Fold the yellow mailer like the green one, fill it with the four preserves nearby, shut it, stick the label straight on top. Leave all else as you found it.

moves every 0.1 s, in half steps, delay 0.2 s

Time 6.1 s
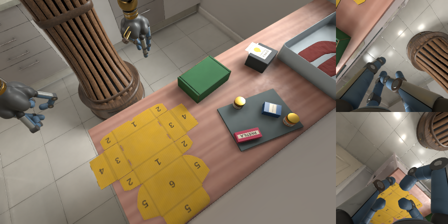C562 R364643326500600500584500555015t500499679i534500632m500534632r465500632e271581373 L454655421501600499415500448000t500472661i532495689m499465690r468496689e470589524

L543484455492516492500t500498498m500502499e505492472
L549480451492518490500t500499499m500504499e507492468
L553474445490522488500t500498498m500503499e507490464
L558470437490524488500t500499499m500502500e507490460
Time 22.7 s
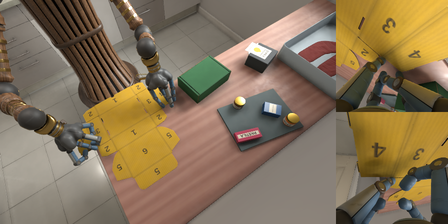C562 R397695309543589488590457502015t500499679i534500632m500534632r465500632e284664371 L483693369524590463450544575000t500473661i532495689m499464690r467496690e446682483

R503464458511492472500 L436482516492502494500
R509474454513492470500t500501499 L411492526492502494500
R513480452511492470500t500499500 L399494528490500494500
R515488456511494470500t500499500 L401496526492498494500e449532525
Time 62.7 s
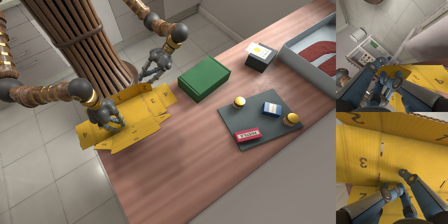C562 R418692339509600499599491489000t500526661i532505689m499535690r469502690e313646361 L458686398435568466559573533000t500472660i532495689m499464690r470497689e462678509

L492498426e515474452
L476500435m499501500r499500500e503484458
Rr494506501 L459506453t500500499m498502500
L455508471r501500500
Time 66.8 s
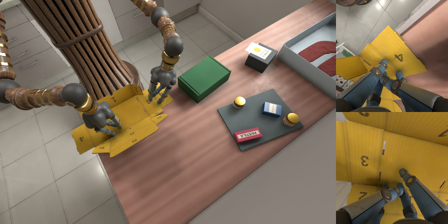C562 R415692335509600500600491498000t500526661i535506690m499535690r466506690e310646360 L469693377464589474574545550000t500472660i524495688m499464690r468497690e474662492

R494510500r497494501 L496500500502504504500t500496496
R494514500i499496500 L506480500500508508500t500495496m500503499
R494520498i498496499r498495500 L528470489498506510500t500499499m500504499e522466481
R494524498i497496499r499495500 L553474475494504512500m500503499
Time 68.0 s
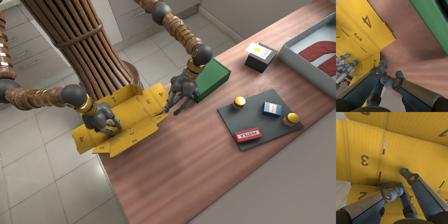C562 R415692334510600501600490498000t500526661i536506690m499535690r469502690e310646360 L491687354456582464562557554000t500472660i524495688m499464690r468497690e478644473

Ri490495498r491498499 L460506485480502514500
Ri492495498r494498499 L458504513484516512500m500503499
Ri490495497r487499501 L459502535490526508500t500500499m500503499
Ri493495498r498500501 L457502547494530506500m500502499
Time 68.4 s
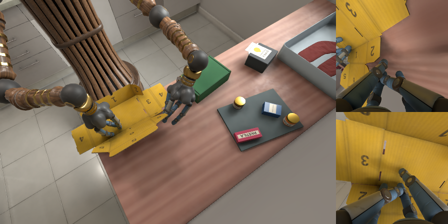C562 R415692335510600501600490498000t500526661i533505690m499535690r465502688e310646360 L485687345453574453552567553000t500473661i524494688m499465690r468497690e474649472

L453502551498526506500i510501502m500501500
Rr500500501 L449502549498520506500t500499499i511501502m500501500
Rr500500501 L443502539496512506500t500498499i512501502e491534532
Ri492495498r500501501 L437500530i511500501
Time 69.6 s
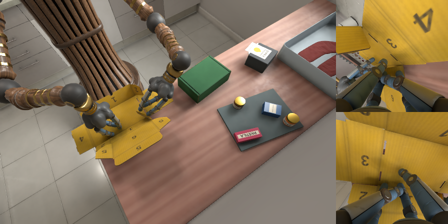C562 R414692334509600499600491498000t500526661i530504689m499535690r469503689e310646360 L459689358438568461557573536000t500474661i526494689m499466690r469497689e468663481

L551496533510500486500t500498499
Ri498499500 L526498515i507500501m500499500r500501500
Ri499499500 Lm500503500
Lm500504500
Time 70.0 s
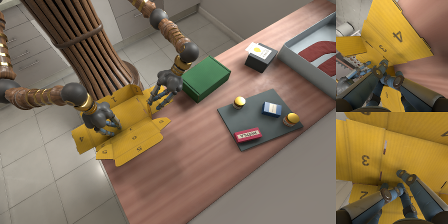C562 R414692334509600498600491498000t500526661i527503688m499535690r468503689e309646360 L472687366444575465563566541000t500473660i520494687m499464690r468496690e473659484

Ri501500500 Lt500499499
Lt500499499m500503500
R498506506502504500500i502501501r498501501 L494480514500492500500m500504499e504504518
R500476512502512500500i501501501 L489446538500478498500t500499499
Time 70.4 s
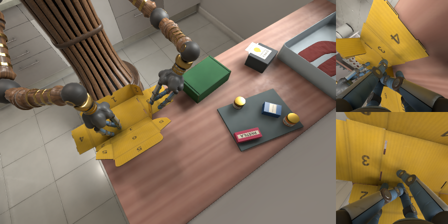C562 R414692334509600498600491498000t500526661i527503688m499535690r469504689e309646360 L472687366444575465563566541000t500473661i524494688m499464691r468497690e473659484

R498448516502514498500i503501501e506484492 L483428552500468498500
R494436512502510494500i503501500r501499500e494474484 L477428547500466500500m500503499
R480448504502500490500r502499499e466472481 L473438527504468500500
R460460497502488482500e434490488 L468452503508470496500
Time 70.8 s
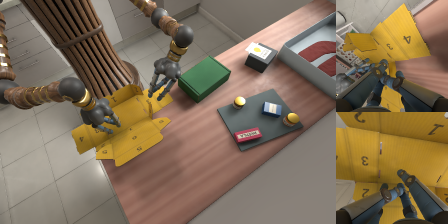C562 R414684336511599498599489489000t500526661i529504689m499535690r466504690e309643358 L470674375454576454554565554000t500473661i524494688m499465690r468497690e472666496

R440468489501480476500e410516502 L458462483512472494500m500501500
R424476488501476474500e398532514 L441466469516472492500
R418482488501476474500 L431470460516472490500
R420492490501476476500 L425476456516472490500
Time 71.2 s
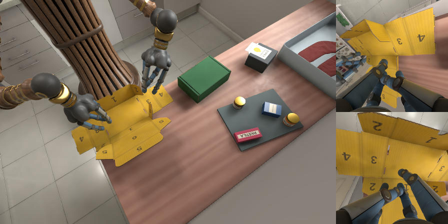C562 R403676335527596501596473502000t500526661i532505689m499535690r468504689e289645358 L461665372469582452542557571000t500473661i524494688m499464690r468497690e472664492

R422500492503478476500 L427490458516472492500m500503499
R422506494505478476500 L433506462514470494500
R422510496507478476500 L437528468514470496500e477490447
R422512498507478476500 L441548469514470496500
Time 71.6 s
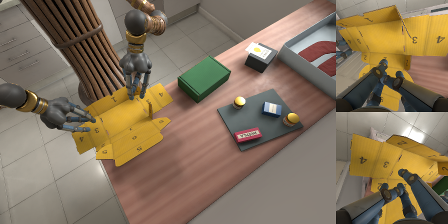C562 R388675333542590508589457516000t500526661i532505689m499535690r468504689e274653364 L448662363483589457530546583000t500473661i524494688m499464690r468497690e471659481

R426514504507478478500 L449562471510470498500
R432516510507478478500 L457572471508474498500
R437522528508478480500e465534549 L469576475504478498500
R437528552508478484500e467538559 L480580480500482500500
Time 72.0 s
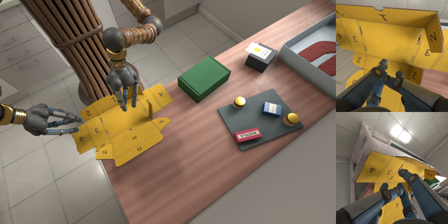C562 R371678333556580521575440528000t500526661i532505689m499535690r468504689e260664377 L436674356494593463510537592000t500473661i524494688m499465690r468497690e464659470

R446528571508480486500e478546567 L490570490498488500500
R458526585508482488500e488550570 L496552500
R480524589506486492500e487536558 L502534504
R506518584e481516540 L502524504500500500500
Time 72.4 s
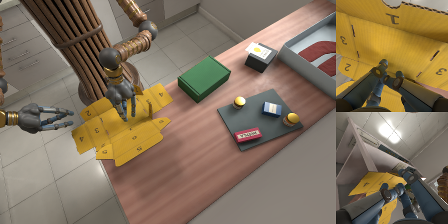C562 R357684348563569535560428535000t500526661i532505689m499535690r468504689e251677396 L432692352499593464500536593000t500473661i524494688m499465690r468497690e456667470

R530512565502496502500e494508518 L500522500r500501500
R549508537e516504494 Lr497503500
R556504499e525494467 L498520498r497504501
R547502461e525478445 Li509500501r496505501
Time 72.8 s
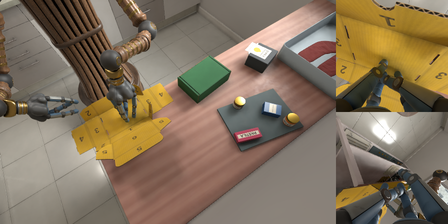C562 R362687362563568538558427536000t500526661i532505689m499535690r468504689e251680402 L432693352501593464500536593000t500473661i524494688m499465690r471493689e456667471

R541500439e522468437 Li510501501r495506501
R542498437e527466439 Li511501501r495506501
R547498445r498500501e531470447 Li512500501r494506501
R551498453e535474451 Li513500501r495506501
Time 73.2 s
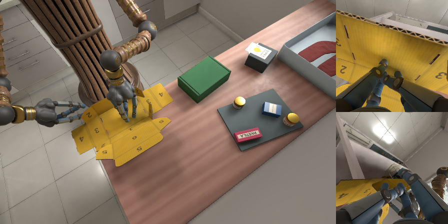C562 R372687351562568539558427536000t500526661i532505689m499535690r470503689e257674389 L432693352501593464500536593000t500473661i524495688m499465690r470494689e456667471

R557500463r497500501e537478457 Li512500501r495506501
R563500478e539482465 Li507501501r495507501
R564502500r500500499e536492479 Li509501502
R554506519m498498500r501500500e528504495 Li508501502r495507501
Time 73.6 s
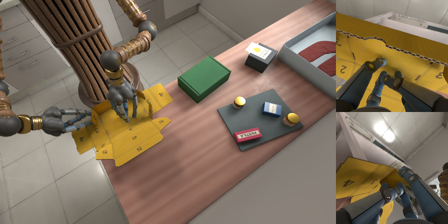C562 R385687342562568540558427536000t500526662i532505689m500533690r467503690e265668379 L433693352502593464500536593000t500473661i530494687m499465690r471495688e456668470

R537508525e518510506 Li509501503r496508501
Rt500501499i501501501e506506506 Li507501503r497508501
R488498496m500497499 Li509502503
R457492477i500503500 Li509502503r497509501
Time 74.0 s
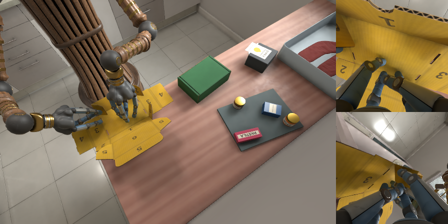C562 R393688345562568539558427536000t500526662i530504689m499535690r468503690e269668378 L433693352501593463500537593000t500473661i529494687m499465690r470495688e456667471

R437490462i502502500m500498499 Li507502503
R429494452i501500500m500498499e468486497 Li507502503
R445498439e480474480 Li507502502r497509502
R474500421e507460462 Li512502503
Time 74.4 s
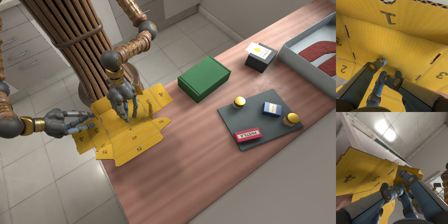C562 R381687338562568539558427536000t500526661i532506689m499535690r468503690e263667379 L432693352500593463500537593000t500473661i528494688m499465690r470495688e456668471

R500502408t500501499m500501500e531452447 Li513502503r494510502
R514506406t500502499m500501501e543448443 Li514502503r492510502
R524508407e559452449 Li515502503
R534508411 Li515502503r491510502
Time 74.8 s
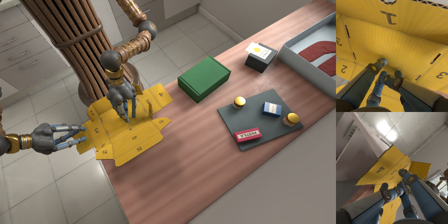C562 R378688318562568540557426536000t500527661i533505690m499536690r468503690e268657368 L432693352501593463500537593000t500473661i528495689m499465690r471496689e456668471

R544508419498510500500t500502498m500495499 Li516502503r490510502
R552504423498522500500t500501499 Li517502503r489510502
R558500431496532502500t500502498 Li517502503
R565498446496536502500t500503497 Lr488510502
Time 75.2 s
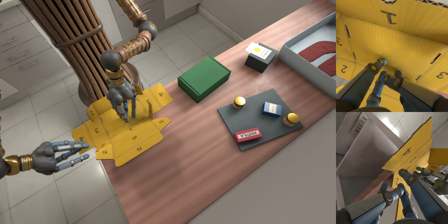C562 R388689299565567536559426531000t500527661i533505690m499536690r468503690e283648360 L432693352501593463500537593000t500473661i530494689m499465690r472496689e456668471

R567498472498530500500e524502499 Li516503503
R570500504498520500500e520508504 Lr487510502
R551500531498504500500t500502498e514510506
R517500550498486500500 Li516504503r486510502
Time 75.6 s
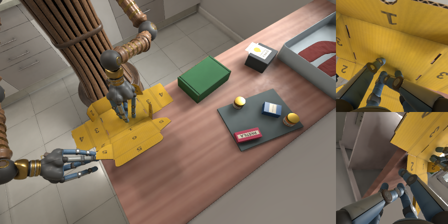C562 R402689291570568521565427519000t500528661i532505689m499536690r468503690e289647359 L432693352501593463500537593000t500473661i532493689m499465690r471496689e456668471

R489500558498472500500t500501499
R482506566500466500500i508499502m500497499 Li515505503r485510501
R484510572500472500500t500501499i510495503 Li514505503r485510501
R486502572500482500500t500501499i510498502 Lr484510501
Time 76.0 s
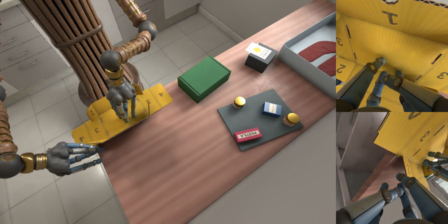C562 R401689303565568533561427531000t500527661i527506688m499536690r468503690e289648360 L432693352500593463500537593000t500473661i533493690m499465690r471497690e456668471

R490500574500490500500i509499502m500499499e469532523 Li516506502r483510501
R498498576e471534527
R514502566i501501500m502501500e489530522 Li513506502r481510501
R533508547i497501499m502503501e512516510 Li510506502r484509500
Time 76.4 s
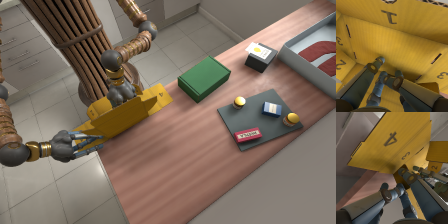C562 R399689319563568537558427536000t500527661i536504690m498532689r468503690e281656365 L432693352500593463500537593000t500473661i536493690m499465690r469497689e456668471

R537510529i496501499m502504501e520504502 Lr485509500
R520506512m501502501 Li511507502r486509501
R494500496m500501501r501503499 Lr488508502
R466492481t500501499 Li510507502r489507503
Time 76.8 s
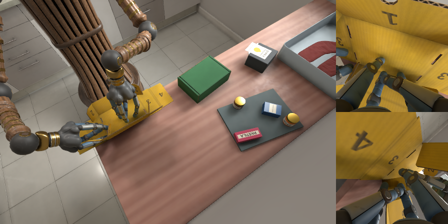C562 R404691326562568538558427536000t500527661i533505689m499537690r470501690e283659367 L432693352499593463500537593000t500473661i534493690m499465690r463498687e456668471

R445490467m500497500r498501500 Li510508502r490507504
R433494460m500494499 Lr491507504
R445498467 Lr491506504
R476500485 Li510509502
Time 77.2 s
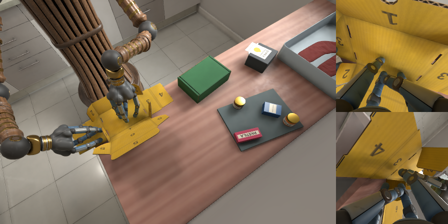C562 R393689319563568538558427536000t500527661i532505689m499537691r469504689e278658367 L432693352500593463499537593000t500473661i535493690m499465690r465498688e456668471

Rt500501499 Lr491506503
Li511509502r491505503
Li510509501r491505503
Rt500501499 Li508509501r493505502
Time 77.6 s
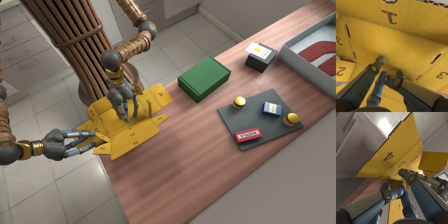C562 R390690317562568539558427536000t500527661i532505689m499536691r469504689e277657367 L433693352501593463499537593000t500473661i535493691m499465690r467498689e456668471

Li509510501r491505502
R498500500 Li504510500
Lr492504502
hold
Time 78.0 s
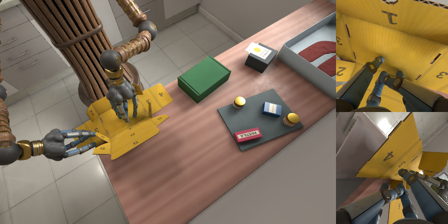C562 R390690317562568538558427536000t500527661i532505689m499536691r468504689e277657367 L432692352501593463499537593000t500473661i536494690m499465690r467498689e456668471

Rt500501500m500497499 Li499510500
Li498509500r492503502
R502498496 Li497509500
R495496474t500503497e508476482 Li498509500r495505501
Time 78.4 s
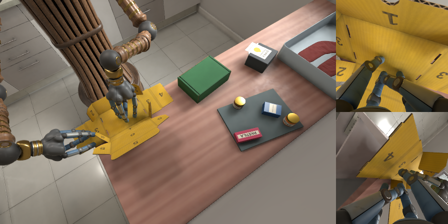C562 R389690317562568538558427536000t500527661i532505689m499535690r468504689e277657367 L432692352501593463499537593000t500473661i536495690m499465690r465496690e456668471

R493492450m500498499 Li502509501r493506501
R513494442t500502498 Li501509501
R541498453m500499499 Lr496506501
R554498493m500501500 Li500509500r498507501
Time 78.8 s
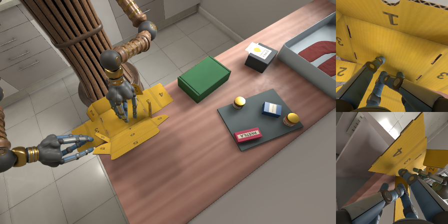C562 R389689309562568539558427536000t500528660i532505689m499536690r468504689e279653363 L432692352500593463499537593000t500473661i535495690m499465690r463495691e456668471

R549498535m500502501 Li502509500r500507500
R525500559t500502499m500501501e482532520 Li499508500
R504500568e465538527 Lr500507500
R506500568m500497500 Li497508499r500508500
